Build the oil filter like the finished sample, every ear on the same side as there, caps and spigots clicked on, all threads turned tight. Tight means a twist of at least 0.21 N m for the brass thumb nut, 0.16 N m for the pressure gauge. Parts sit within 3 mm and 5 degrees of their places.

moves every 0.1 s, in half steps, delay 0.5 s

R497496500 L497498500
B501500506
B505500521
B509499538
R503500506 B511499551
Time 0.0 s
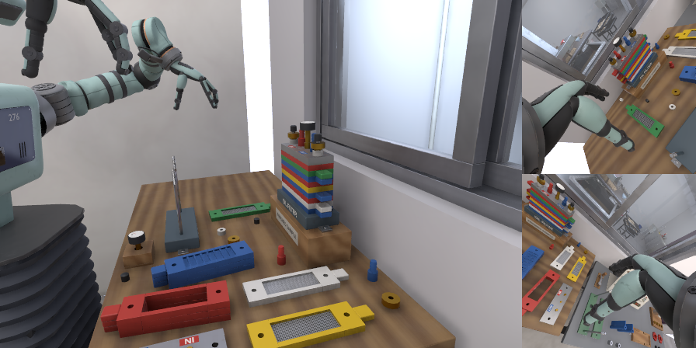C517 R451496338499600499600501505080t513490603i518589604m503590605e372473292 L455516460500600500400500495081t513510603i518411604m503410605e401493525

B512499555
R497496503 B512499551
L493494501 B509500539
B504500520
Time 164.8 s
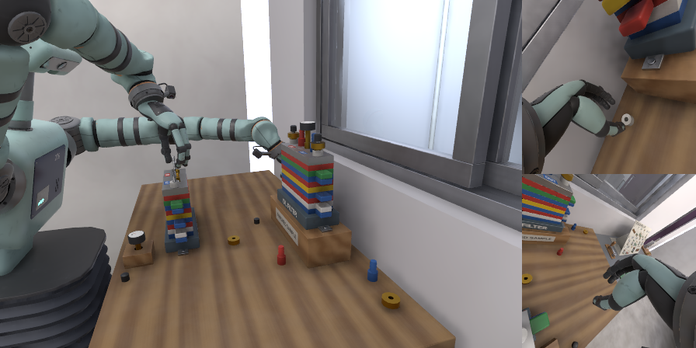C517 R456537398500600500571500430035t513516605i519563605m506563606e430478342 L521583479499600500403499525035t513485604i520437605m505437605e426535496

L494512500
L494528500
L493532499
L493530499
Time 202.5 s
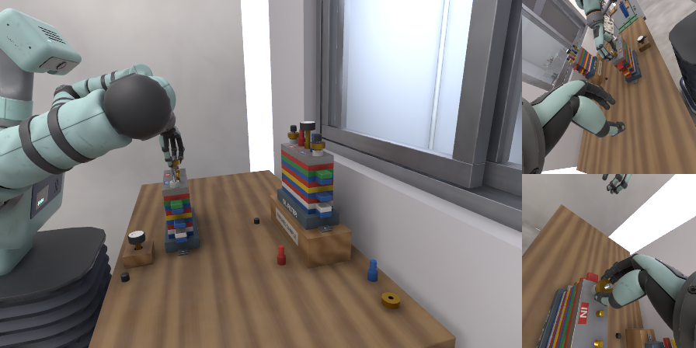C517 R436552458500600500527500596020t513522604i520555605m505556605e454507365 L407537519500600500429500570034t513484604i520438605m505437605e321509541

R499496496499608499500e455468590
R499498496499608499500
R499498496500606500500
R499496496500606500500
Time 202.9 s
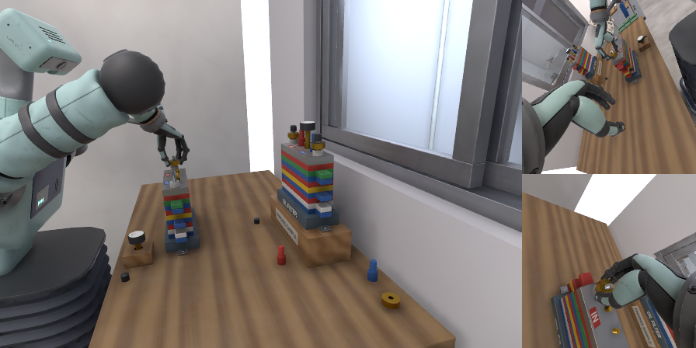C517 R436553458499600500579501561020t513522604i520555606m505556605e448496377 L407537520500600500429500570034t513484604i520438605m505437605e322509541

R499496496500606500500
R497498497500606500500e476520555
R497498497501606499500
R497496497500598500500e494532537
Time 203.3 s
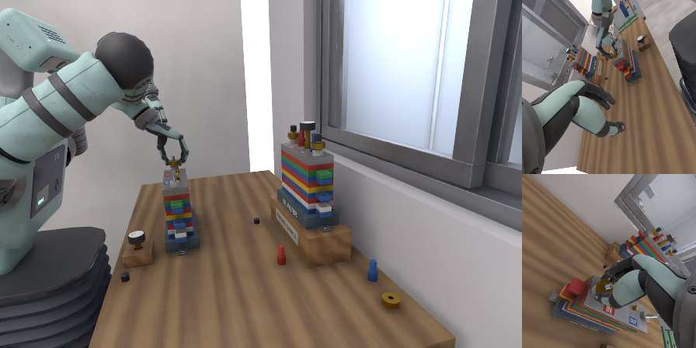C517 R437553458499600500599501484020t513522604i520555606m505556605e438490395 L407537520500600500429500570034t513484604i520438605m505437605e322509541

R497496497500580500500
R497498497500554500500t500512497i499494498m500493498
Rt500503500i500498500m500498500
R497496497500496500500t500499500i500501500m500501500
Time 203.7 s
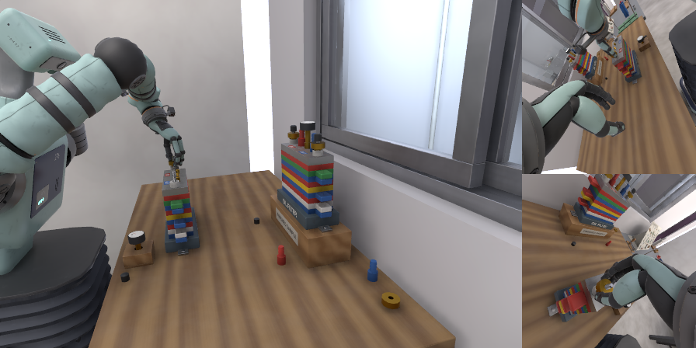C517 R437553458500600500556500417020t513522604i520555606m505556605e432493407 L407537520500600500429500570034t513484604i520438605m505437605e322509541

R497496497500480500500t500499500i500501500e490488501
R497498497500464500500t500498499i500502499m500502499e484476496
R497498497501434499500t500498500i500502500m500502500
R499498496500410500500t499493500i499508500m500506500
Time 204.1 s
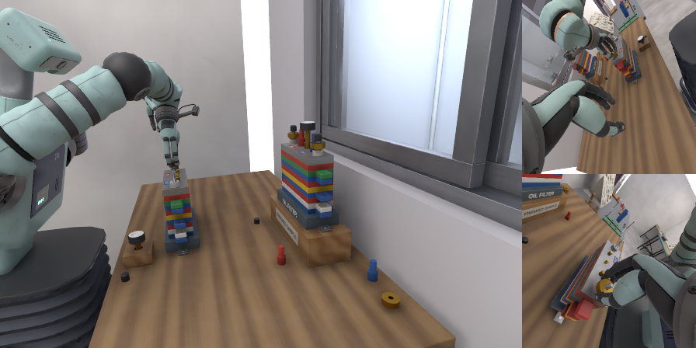C517 R437553458500600500506500400021t513522604i521555606m505557606e433497410 L407537519500600500429500570034t513484604i520438605m505437605e321508541

R499496496500400500500m500506500
R499496499500398500500t499496500
R500496497500400500500t500499500i500501500m501502500
R500496497500400500500
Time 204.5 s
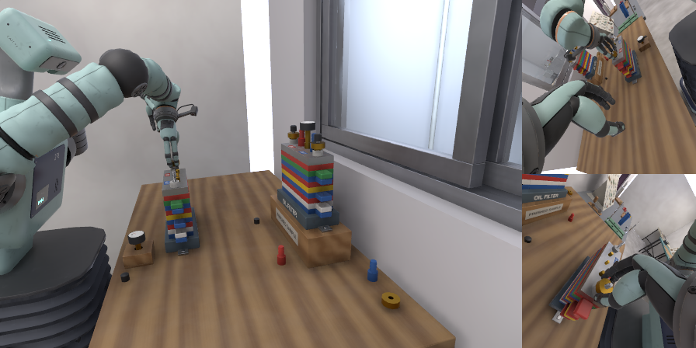C517 R436553458500600500527500404026t514519604i521558605m505559605e430493408 L407537520500600500429500570034t513484604i520438605m505437605e321508541

R497498497500400500500e540506435
R497498497500402500500
R499498499501400501500
R499496499501400501500
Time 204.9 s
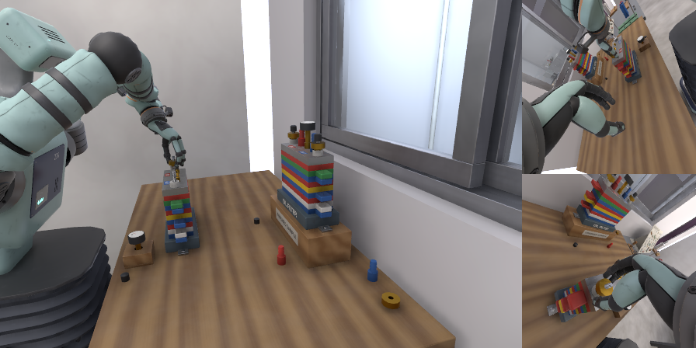C517 R436553458500600500586500449038t513514604i520565606m505565605e433487399 L407537519500600500429500570034t513484604i520438605m505437605e322508541

R499496496500402500500e547548419
R499498496500402500500
R500498497500400503500
R501498499500410503500t500504500i500495500m500496500
